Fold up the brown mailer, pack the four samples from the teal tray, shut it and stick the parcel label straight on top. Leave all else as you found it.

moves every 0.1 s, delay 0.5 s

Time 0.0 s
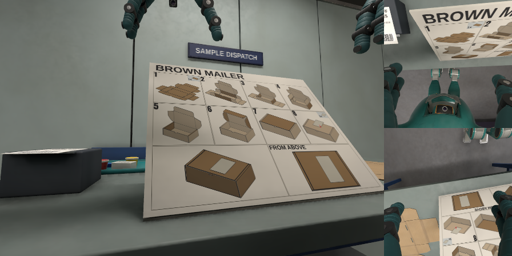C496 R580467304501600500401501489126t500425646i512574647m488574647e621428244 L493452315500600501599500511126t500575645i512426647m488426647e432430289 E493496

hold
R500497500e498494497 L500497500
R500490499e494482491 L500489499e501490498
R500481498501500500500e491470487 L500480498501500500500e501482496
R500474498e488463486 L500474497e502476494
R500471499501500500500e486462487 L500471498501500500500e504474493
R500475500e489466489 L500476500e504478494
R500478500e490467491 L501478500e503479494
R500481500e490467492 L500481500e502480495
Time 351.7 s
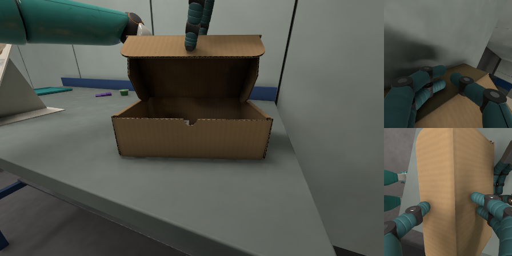C523 R502496324482598502506499600061t500466645i512539647m488549647e577456290 L503523356568573488573432502006t500512645i512489646m488489647e425484299 E504522

R498509494516503499500t500505500i500495500m500496500
R499506496510502499500m500497500 L500500500500499500500
Rt500505499i500495499m500497500
Rt500505499i500494499m500497500
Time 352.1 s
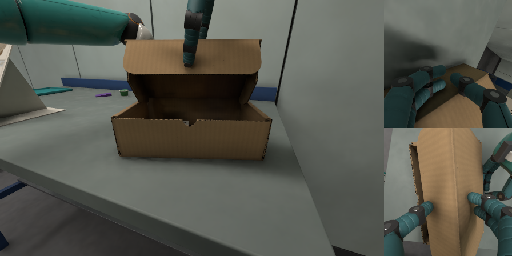C523 R501499323485596523509478597053t500471645i512536647m488545647e581454289 L503523356568573488573432502006t500512645i512489646m488489646e426484299 E504522

hold
Ri500494499
R500504499503500500500
R500512494509501499500m500499500
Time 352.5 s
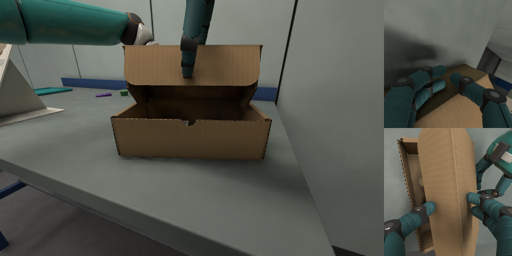C523 R501501322486591538512463592047t500474645i512534647m488541646e583454288 L503523356567573488574432502006t500512645i512489646m488489647e425484299 E504522

R500519490515501499500
R500521490517500499500t500505500m500499500
R500520491516500499500i500494500
R500520493514500499500e492509503
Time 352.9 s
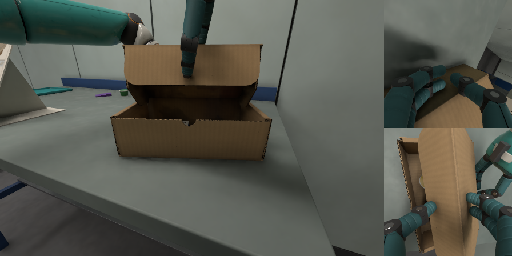C523 R501502321486591539512462592045t500474645i512533646m488539647e583454288 L503523356568573488573432502006t500512645i512489646m488489647e425484299 E504522

R500518494511501499500t500504499
R500514495505501499500
R500510495497502499500
R500504496489502499500
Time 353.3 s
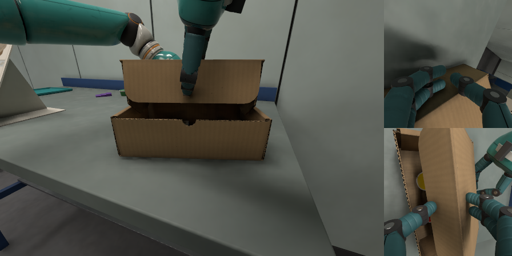C523 R501509318488579559511442580044t500475645i512533646m488539647e582458289 L503523356568573488573432502006t500512645i512489646m488489646e425484299 E504522

R500500497484502499500 Lm500500501
R500498498482501498500t500504499m500498500
R500498498482499498500
R500499499482498498500t500503500m500499500
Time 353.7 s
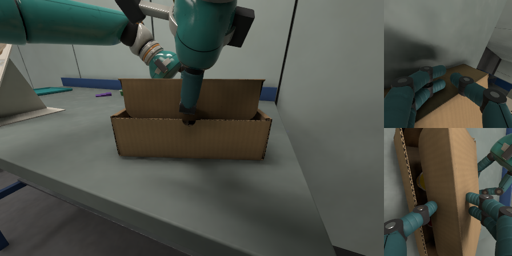C523 R501514315489575566512435575043t500476645i512533647m488539647e580461290 L503523356567573488574432502006t500512645i512489646m488489646e425484299 E504522

R501500499482498498500i500495499m500501500 Lm500501499
R500500499482498498500t500491501i500497500m500495500e496498501 Lm500500499
R500501499482498498500m500492500
R500502499482498498500
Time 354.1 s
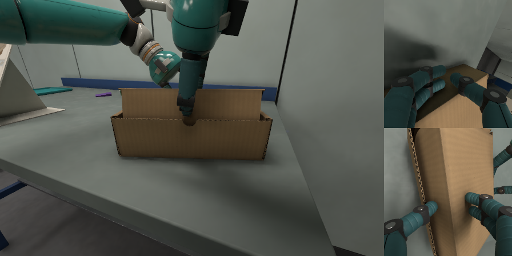C523 R501514313492589545511456589041t500477645i512533647m488538647e580460290 L503523356568573488573432502006t500512645i512489646m488489647e425484299 E504522

R500502499485499499500m500493500
R500502500491500499500m500494500
R500501500497500500500m500494500
hold
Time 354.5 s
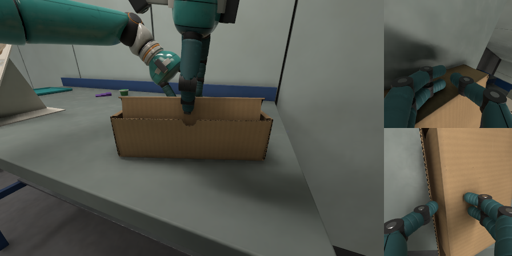C523 R501514313494598520508481598044t500472645i512531647m488535647e578459290 L503523356568573488573432503006t500512645i512489646m488489647e425484299 E504522

Rm500496499
R500502500498500499500
R500506500492499498500
R500509500488499497500
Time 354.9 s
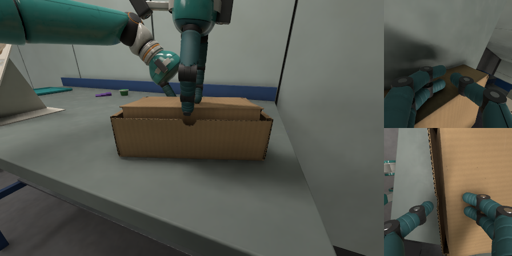C523 R501515312495600505507495600043t500470645i512529647m488530647e576461291 L503523356568573488573432503006t500512645i512489646m488489647e425484299 E504522

R500510500490500497500m500499500
R500509500494500498500 L498499503
Rm500502501 L495496511
R500500499m500503501 L490488516
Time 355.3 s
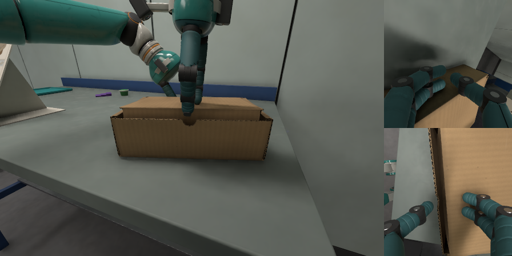C523 R501516312497600497506503600042t500470645i512529647m488527646e575462291 L503523356568573488573432502006t500512645i512489646m488489647e425484299 E504522

R501490499i500501501 L483475512
R507481497500495500500t500501500i500499500m500500501 L476465506502502501500
R521477491501484501500t500506499i500496499m500495499 L470463501507504503500
R535481485502474502500t500502500i500498500m500498500e536490491 L469467497514507504500t500504500i500496500m500496500
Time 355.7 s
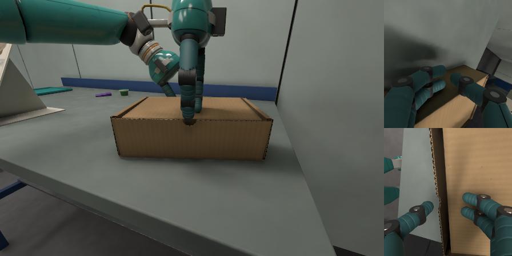C523 R501518312499600490506510599041t500470646i512529646m488527646e572464292 L502523358568573488573432502006t500512645i512489646m488489647e427483299 E504522

R544486482502468503500t500504499i500496499m500496499e545493486 L469477493524512507500e455485487
R547488481502465503500t500501500i500499500m500499500 L470486490531516509500e451488482
R547488480503464502500t500504499i500497499m500497499 L472491488533517509500e452492478
R546489480503465501500t500511497i500492498m500491498 L474495487533517510500t500504500i500496500m500496500
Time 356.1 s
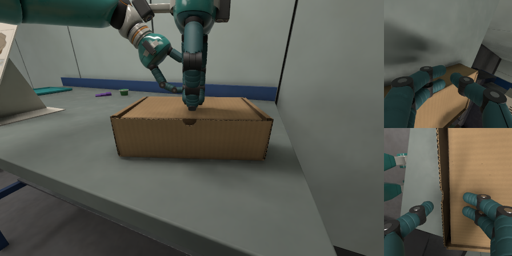C523 R505511310500600490495510599040t500471645i512529646m488527647e576460291 L492509361566574490574433497006t500512645i512489646m488489647e424475299 E504522

R547488481502465501500t500500501i500500501m500499500 L474493487533517511500
R547488481502465501500t500505500i500496500m500496500 L474493487531517512500
R548488480502464501500t500498502i500499501m500501501 L473494487530517515500m500499500
R547489480502464500500t500506498i500495499m500495499 L473495487530517517500t500504500i500496500m500496500
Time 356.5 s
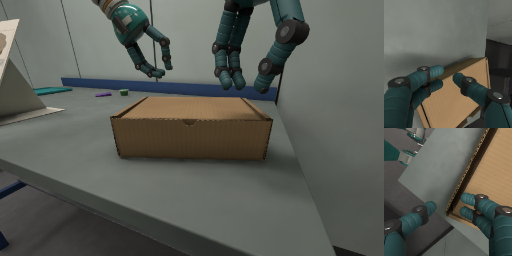C523 R525506302499600494447505585034t500475645i512526646m488525646e596458284 L479502358557582510577452457013t500516645i512485646m488485647e403470293 E504522

R547489481502465500500t500498501i500499501m500501501 L473495487529516519500
R539490484502470500500e530489458 L473494488527515521500
R521495491501484500500i500501501e515492476 L474494488526514523500t500501500m500499500
R505499498 L473496488525513525500t500503500i500496500m500496500
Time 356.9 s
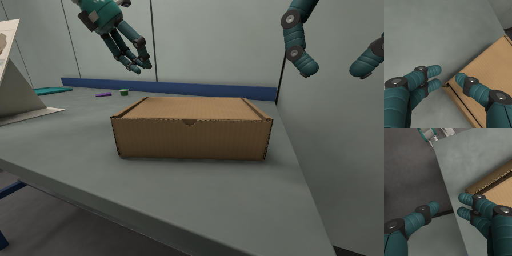C523 R545500293499600498411501546024t500480645i512522646m488520646e614457270 L467500353547580537566496425020t500519646i512482646m488482647e387468281 E504522

Rt500499500 L472497488524512526500t500503500
L472494488525511527500
L473495487525511527500m500499500
L478496489521510523500
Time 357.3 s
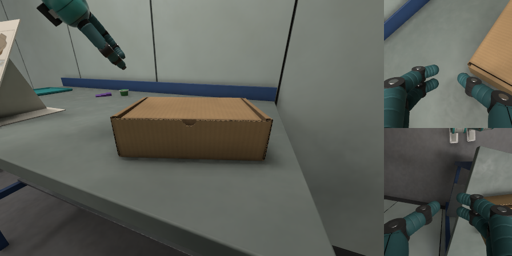C523 R561496286499600500400499508025t500479645i512521647m488521647e626454254 L455497348534572560540547421027t500523646i512479646m488478647e375463269 E504522

L488499495511505512500
L497500500503501503500
L500500501
hold
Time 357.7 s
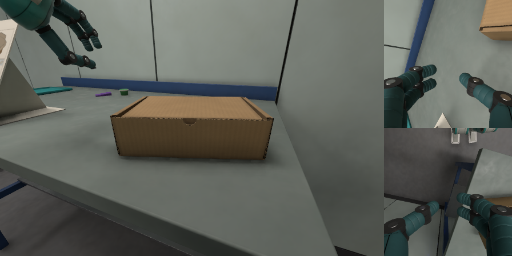C523 R561496286500600500400500508026t500478645i512521647m488521647e626454254 L441494343519554582496584446033t500526646i512475647m488475647e368458256 E504522

hold
B500503501
B500508502
B499513503
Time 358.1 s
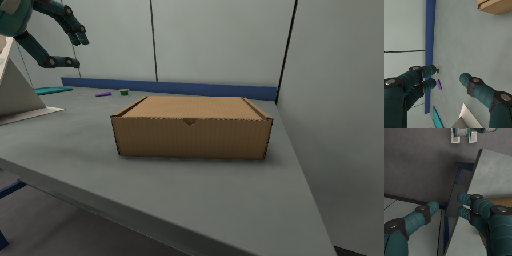C523 R561496286500600500400500508026t500478645i512521647m488521647e626453254 L439494342518550585489587451034t500526646i512475647m488475647e367456252 E504522

B499517503
B499521504
B499524505
B499527506
B498530507
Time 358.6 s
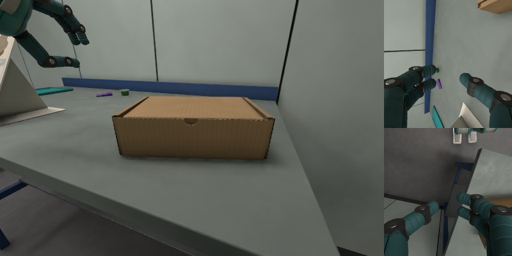C523 R561496286499600500400500508026t500478645i512521647m488521647e625453254 L439494342518550585489587451034t500526646i512475647m488475647e366456252 E504522

B498533507
B498535507
B498537508
B498537508
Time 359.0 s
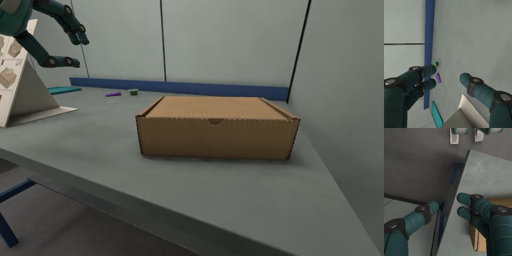C523 R561496286500600500400500508026t500478645i512521647m488521647e626454254 L439494342518550585490587451034t500526646i512475647m488475647e367456252 E504522

B498538508
B498538508
B498537508
B499535508
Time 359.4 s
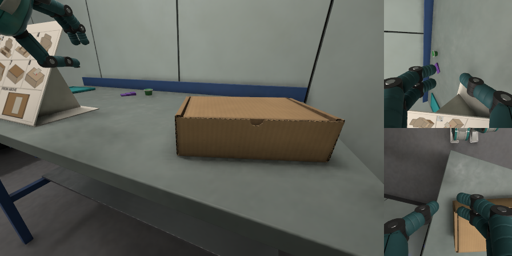C523 R561496286500600500400500508026t500478645i512521647m488521647e624454255 L439494342518550585490587451034t500526646i512475647m488475647e365456252 E504522

B499533508
B498531507
B498529506
B499526505
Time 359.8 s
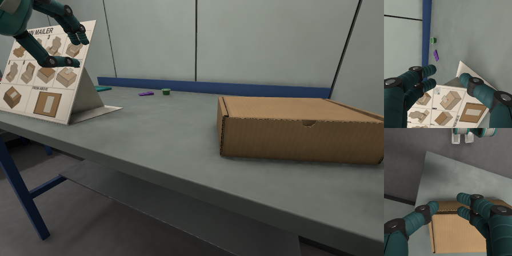C523 R561496286500600500400500508026t500478645i512521647m488521647e626454254 L439494342518550585490587451034t500526646i512475647m488475647e367456252 E504522

B499523505
B499518504
B499514503
B500510502
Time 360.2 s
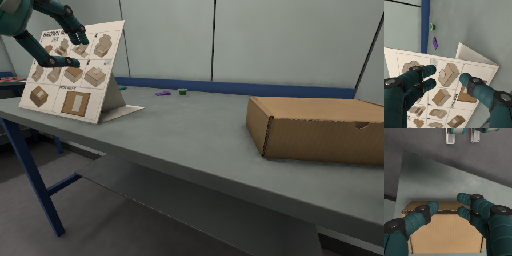C523 R561496286500600500400500508026t500478645i512521647m488521647e626454254 L439494342518550585490587451034t500526646i512475647m488475647e367456252 E504522

B500506501
hold
B500501500
B501504499
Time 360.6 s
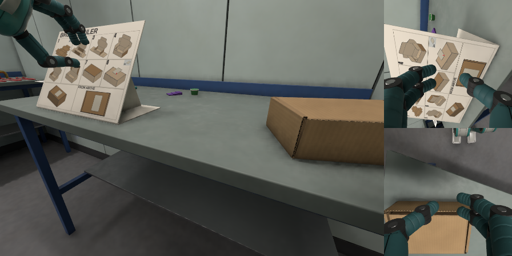C523 R561496286500600500400500508026t500478645i512521647m488521647e626454254 L439494342518550585490587451034t500526646i512475647m488475647e366456252 E504522

B502507499
B502509498
B503511498
B504514497
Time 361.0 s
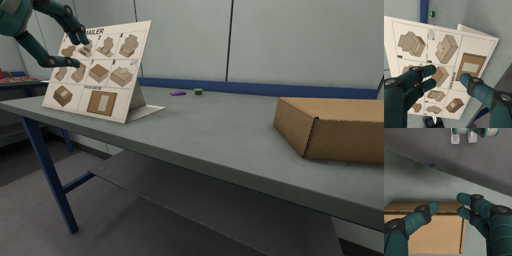C523 R561496286500600500400500508026t500478645i512521647m488521647e626454254 L439494342518550585490587451034t500526646i512475647m488475647e367456252 E504522

B504516497
B504518496
B505520496
B506522495
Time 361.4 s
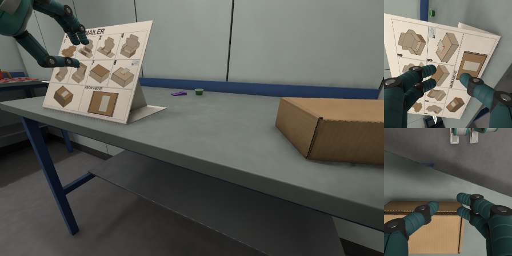C523 R561496286500600500400500508026t500478645i512521647m488521647e626453254 L439494342518550585490587451034t500526646i512475647m488475647e366456252 E504522

B506524495
B507526495
B507528494
B508529494
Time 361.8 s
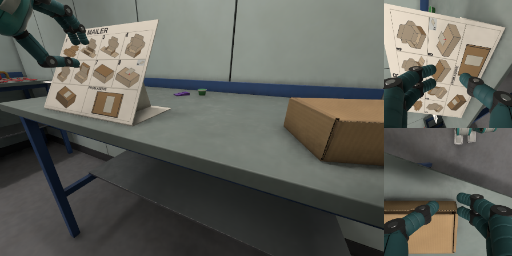C523 R561496286500600500400500508026t500478645i512521647m488521647e625454254 L439494342518550585490587451034t500526646i512475647m488475647e366456253 E504522

B508530494
B508532493
B508534493
B509535493
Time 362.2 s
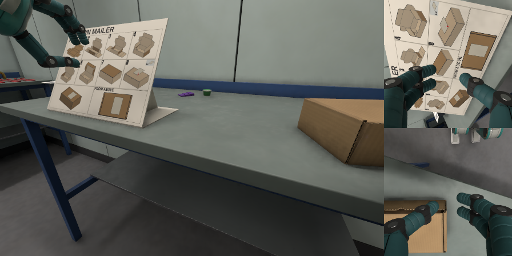C523 R561496286500600500400500508026t500478645i512521647m488521647e625454254 L439494342518550585490587451034t500526646i512475647m488475647e365456253 E504522

B510536493
B510537492
B510538492
B510539492
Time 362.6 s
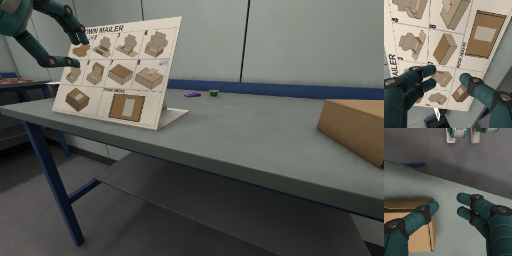C523 R561496286500600500400500508026t500478645i512521647m488521647e624454254 L439494342518550585490587451034t500526646i512475647m488475647e365456253 E504522

B510539492
B510540491
B511540491
B511540492
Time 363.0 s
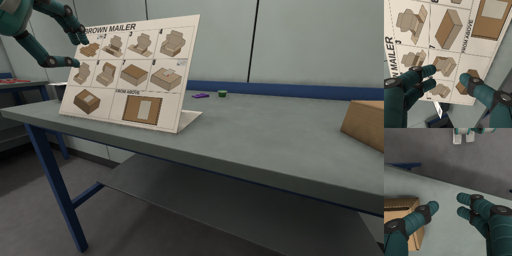C523 R561496286500600500400500508026t500478645i512521647m488521647e626454254 L439494342518550585490587451034t500526646i512475647m488475647e367456252 E504522

B511540492
B510540492
B510540491
B510539492
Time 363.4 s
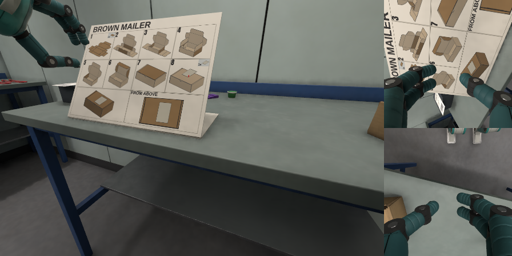C523 R561496286500600500400500508026t500478645i512521647m488521647e626454254 L439494342518550585490587451034t500526646i512475647m488475647e367456252 E504522

B510539492
B510539492
B510538492
B510537492
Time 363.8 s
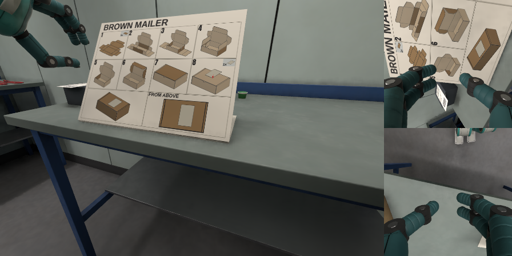C523 R561496286500600500400500508026t500478645i512521647m488521647e624454254 L439494342518550585490587451034t500526646i512475647m488475647e365456253 E504522

B510536492
R501500500 B509535493
B508533493
B508532493
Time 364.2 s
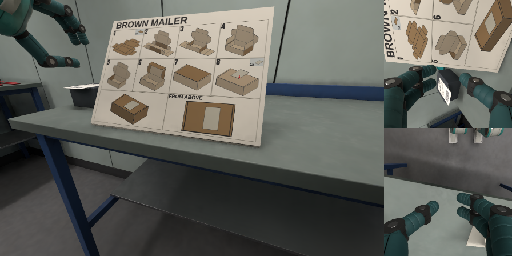C523 R561496286500600500400500508026t500478645i512521647m488521647e626454254 L439494342518550585490587451034t500526646i512475647m488475647e367456252 E504522

B508530494
B508529494
B507528494
B507526495
